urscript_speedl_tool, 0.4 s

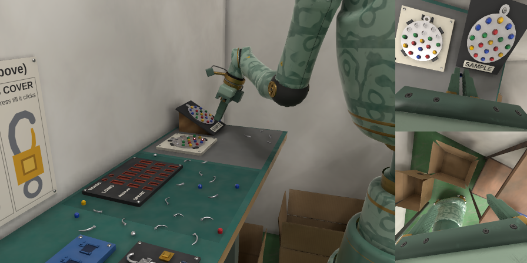R 646 239 1240, 0 100 0, 97 0 22, 110. L 69 318 1125, -35 93 15, 39 0 92, 8. Base. Camera 392, 0 31 95, 100 1 0

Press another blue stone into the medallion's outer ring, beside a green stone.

speedl(in_tool([0.000, 0.000, 0.000, 0.00, 0.00, 0.00]), a=5) # right
rq_move(0) # right
speedl(in_tool([0.100, -0.191, 0.039, 0.00, 0.00, 0.00]), a=5) # left
rq_move(255) # left
set_base([0.000, 0.000, 0.000])
